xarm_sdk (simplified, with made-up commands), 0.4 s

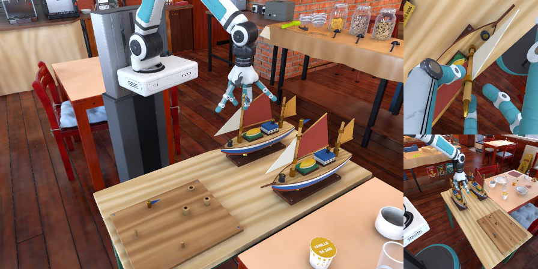R 551 56 243, 0 2 -100, -89 45 0, 35, tips 0 -25 146, 111 -36 131, 15 21 146, -15 21 146, -113 -37 129. Base. Camera 1147 -763 713, -60 61 -51, 72 70 -2
arm.set_servo_cartesian([550.9, 55.5, 242.7, 179.7, 1.1, -116.7])
arm.set_gripper_position(187)
arm.move_thumb(0.0, -25.1, 146.4)
arm.move_index(111.2, -36.3, 130.7)
arm.move_middle(14.8, 20.7, 146.4)
arm.move_ring(-15.2, 20.5, 146.3)
arm.move_little(-112.7, -36.8, 129.3)
base.move(0.0, 0.0, 0.0)

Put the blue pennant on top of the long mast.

arm.set_servo_cartesian([550.2, 54.9, 295.9, 179.8, 1.1, -119.2])
arm.move_index(113.3, -37.0, 128.6)
arm.move_middle(14.7, 20.8, 146.3)
arm.move_ring(-15.4, 20.7, 146.3)
arm.move_little(-112.5, -37.0, 129.4)
